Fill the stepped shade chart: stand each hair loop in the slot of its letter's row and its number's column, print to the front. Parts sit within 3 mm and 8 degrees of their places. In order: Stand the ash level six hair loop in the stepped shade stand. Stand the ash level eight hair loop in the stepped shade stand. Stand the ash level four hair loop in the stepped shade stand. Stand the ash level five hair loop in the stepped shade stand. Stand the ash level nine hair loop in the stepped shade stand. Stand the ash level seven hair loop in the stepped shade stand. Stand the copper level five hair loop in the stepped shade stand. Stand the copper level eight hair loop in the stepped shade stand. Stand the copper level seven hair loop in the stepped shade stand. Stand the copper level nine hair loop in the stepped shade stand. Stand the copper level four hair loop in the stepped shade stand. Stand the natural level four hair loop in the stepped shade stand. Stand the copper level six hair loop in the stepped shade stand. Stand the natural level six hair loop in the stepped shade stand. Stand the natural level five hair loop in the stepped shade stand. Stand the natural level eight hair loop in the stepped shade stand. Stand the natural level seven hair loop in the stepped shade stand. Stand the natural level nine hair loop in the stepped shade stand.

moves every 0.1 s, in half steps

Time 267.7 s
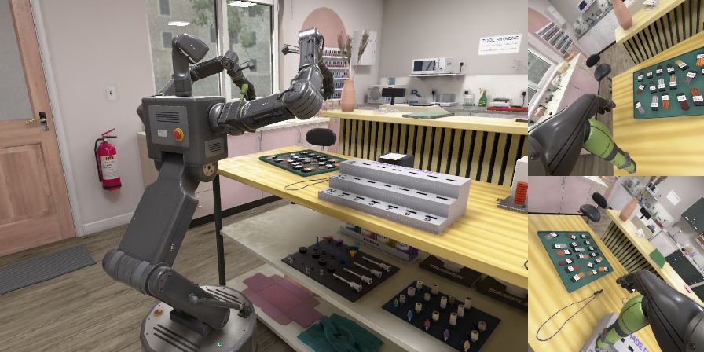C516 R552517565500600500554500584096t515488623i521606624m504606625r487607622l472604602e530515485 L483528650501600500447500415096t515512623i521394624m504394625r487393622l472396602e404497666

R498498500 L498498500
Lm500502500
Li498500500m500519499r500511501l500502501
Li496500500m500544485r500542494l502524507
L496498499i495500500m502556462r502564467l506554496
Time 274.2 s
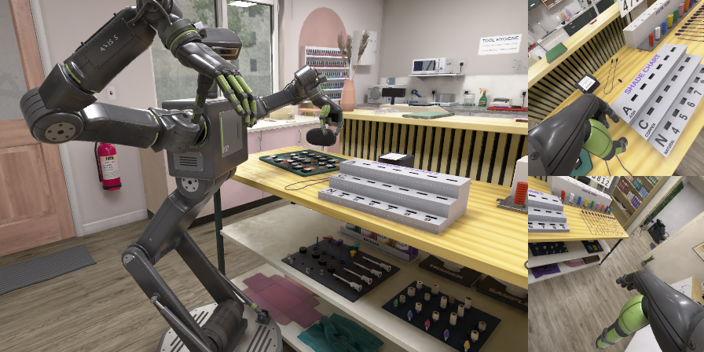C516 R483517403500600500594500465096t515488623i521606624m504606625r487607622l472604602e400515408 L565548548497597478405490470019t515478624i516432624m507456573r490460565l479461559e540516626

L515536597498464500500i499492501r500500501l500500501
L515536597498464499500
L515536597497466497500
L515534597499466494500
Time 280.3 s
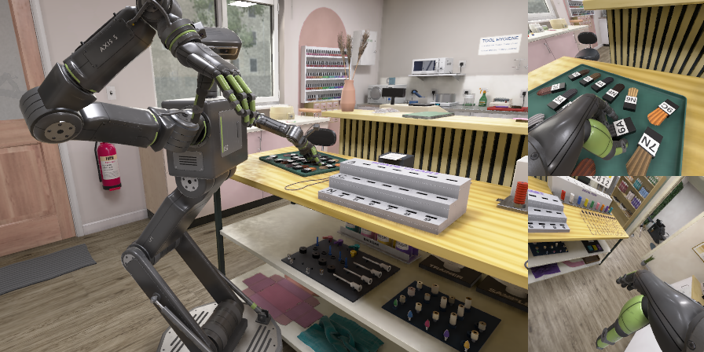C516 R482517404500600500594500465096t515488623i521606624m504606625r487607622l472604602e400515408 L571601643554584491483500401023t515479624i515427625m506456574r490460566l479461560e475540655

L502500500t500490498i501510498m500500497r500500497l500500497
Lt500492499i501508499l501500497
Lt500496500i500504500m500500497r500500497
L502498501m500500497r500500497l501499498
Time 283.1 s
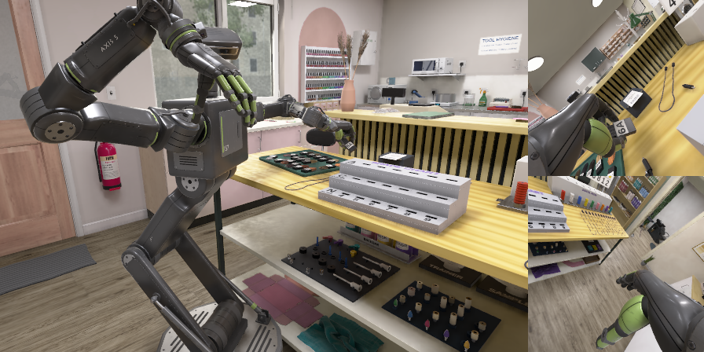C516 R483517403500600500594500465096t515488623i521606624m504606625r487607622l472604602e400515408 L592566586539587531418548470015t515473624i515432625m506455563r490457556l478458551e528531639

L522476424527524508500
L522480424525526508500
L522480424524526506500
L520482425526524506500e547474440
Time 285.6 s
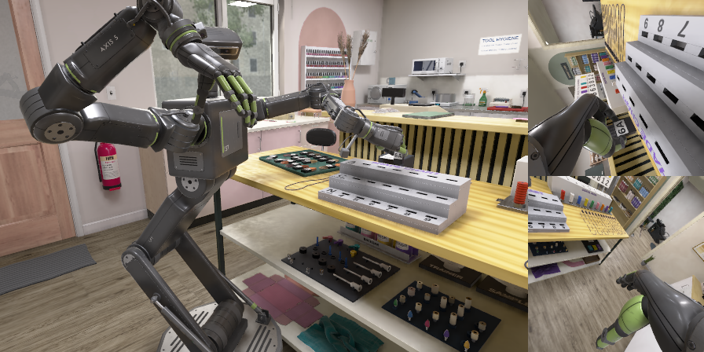C516 R483517403500600500594500465096t515488623i521606624m504606625r487607622l472604602e400515408 L615563517562554556433501574015t515473624i515432625m506455563r490457556l478458551e558518582

L499498504
L497496505
L497496505
hold
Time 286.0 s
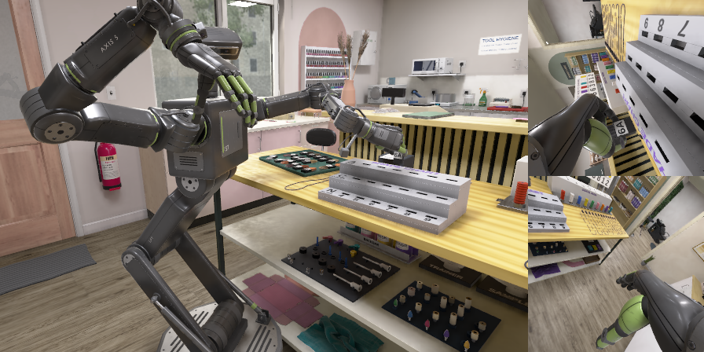C516 R483517403500600500594500465096t515488623i521606624m504606625r487607622l472604602e400515408 L615562518562554556433501574015t515473624i515432625m506455563r490457556l478458551e558517583

hold
hold
L499502502
L498506500
L496508501
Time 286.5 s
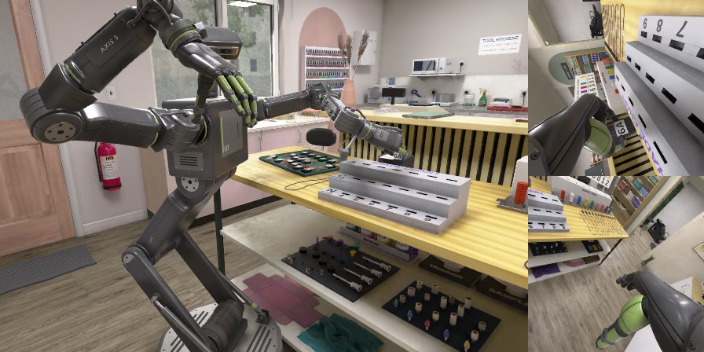C516 R483518403500600500594500465096t515488623i521606624m504606625r487607622l472604602e400515408 L615564517562554556433501574015t515473624i515432625m506455563r490457556l478458551e558518582

L496508501498498500500
L496510501
L498510500
L498510500
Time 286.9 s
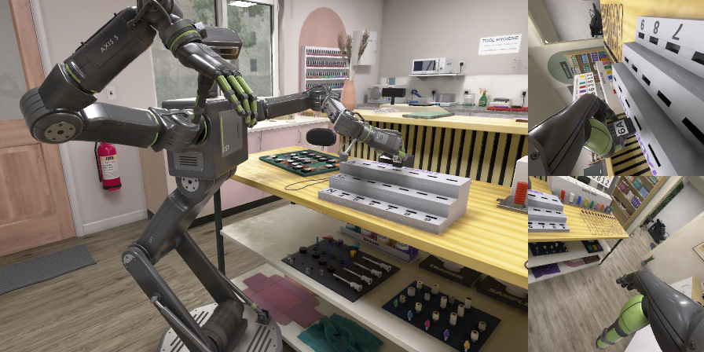C516 R483518403500600500594500465096t515488623i521606624m504606625r487607622l472604602e400515408 L614566517562555556432501573015t515473624i515432625m506455563r490457556l478458551e559519582

L498508500
L498508500
L499508502
L499510502
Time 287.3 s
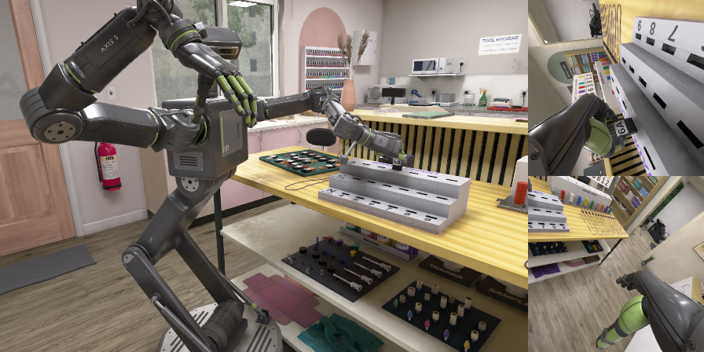C516 R483518403500600500594500465096t515488623i521606624m504606625r487607622l472604602e400515408 L614568517562555556432501573015t515473624i515432625m506455563r490457556l478458551e559521581

L499510502
L499510502
L499508502
L499508502
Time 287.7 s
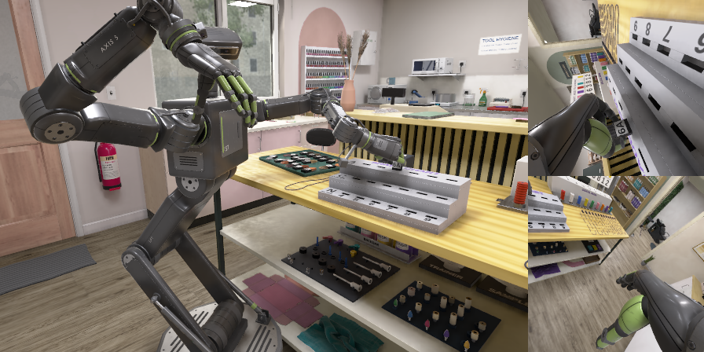C516 R483518403500600500594500465096t515488623i521606624m504606625r487607622l472604602e400515408 L614571517562555556432501573015t515473624i515432625m506455563r490457556l478458551e559522581

L499508502
L499506502
hold
hold
Lt500493499i501507499
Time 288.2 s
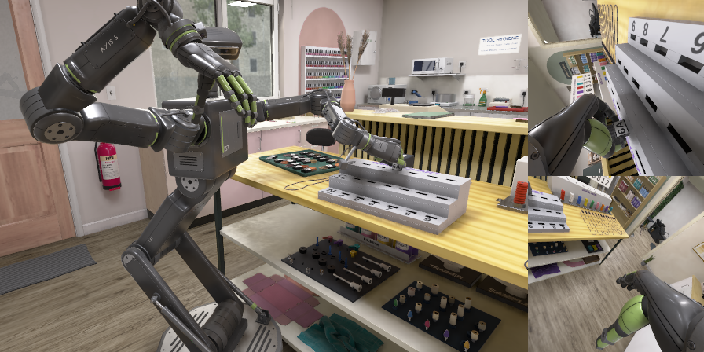C516 R483517403500600500594500465096t515488623i521606624m504606625r487607622l472604602e400515408 L614572517562555556432501573015t514473624i515432625m506455563r490457556l478458551e559523581

Lt500498500i500502500
Lt500502500i500498500
Lt500504500i500497500
Li500496500
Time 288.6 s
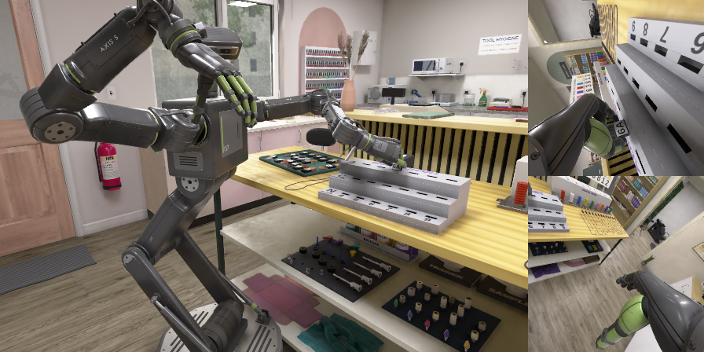C516 R483518403500600500594500465096t515488623i521606624m504606625r487607622l472604602e400515408 L614572517562555556432501573019t514476624i515429625m506455563r490457556l478458551e559523581

hold
Lt500502500m500501504r500502503l500500502
Lt501502500m500501507r500502506l500501503
L494494501m500502507r500502506l501503504
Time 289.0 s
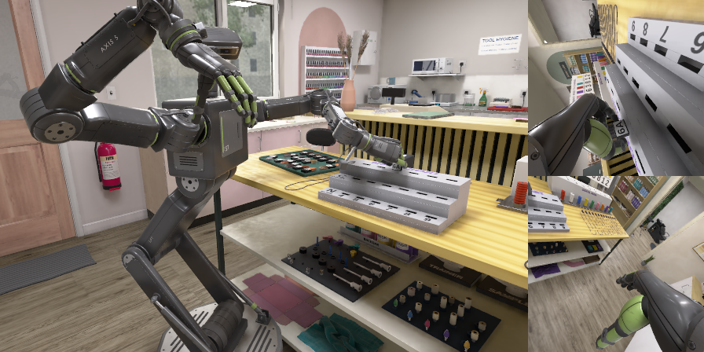C516 R483518403500600500594500465096t515488623i521606624m504606625r487607622l472604602e400515408 L614572517562555556432501573022t514478624i514427625m506457567r490459559l478459553e559523581

L482484494497502503500m500500506r500500503l501502505
L466472490494502508500t500501500m500500502r500500502l500500503e497478503
L448458499488504518500m500500502r500500502l500500503e493470522
L438452516484504525500m500500502e490470550
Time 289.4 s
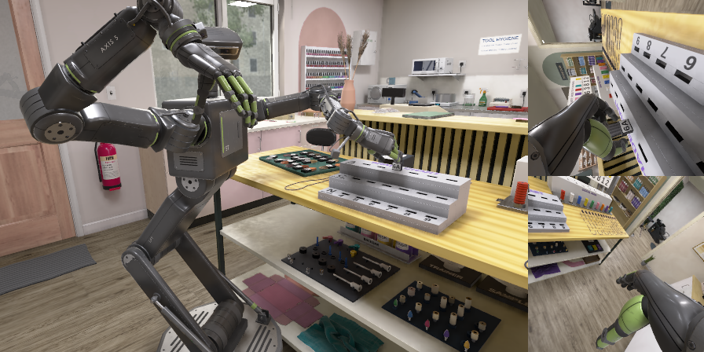C516 R483518403500600500594500465096t515488623i521606624m504606625r487607622l472604602e400515408 L605566515558564551434500575023t515479624i515427625m506457572r490460563l478460558e558519583

L441456542480506528500r500500502e485478576
L453468566479506530500r500500502l500500501
L473484586479506532500m500499501r500500502l500500501
L490498596479506532500m500499501
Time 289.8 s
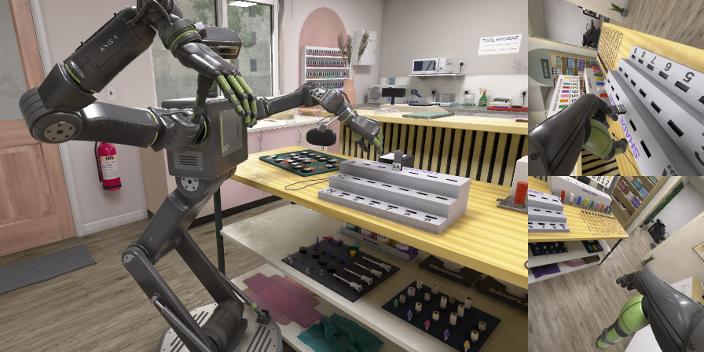C516 R483517403500600500594500465096t515488623i521606624m504606625r487607622l472604602e400515408 L596561529543582537438498578023t515480624i515427625m506457573r490460566l478461559e553517604

L499506599479506532500
L505512600479506530500
L511514600479506530500
L514518602479508530500
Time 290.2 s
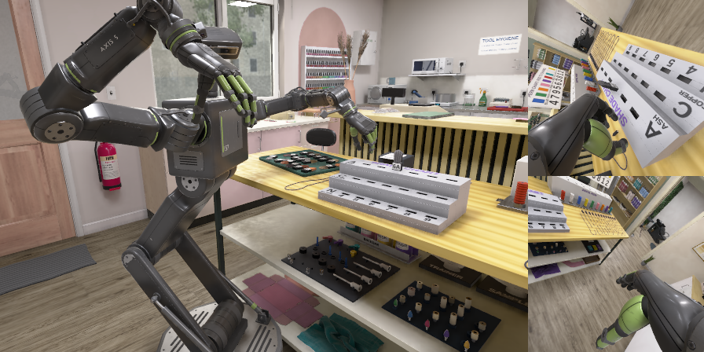C516 R483517403500600500594500465096t515488623i521606624m504606625r487607622l472604602e400515408 L597565551524595521443497582023t515480624i515427625m506457574r490460566l478461559e541524627

L512520604479508530500
L507522608481508530500
L499522608480508528500
L490522606480508528500
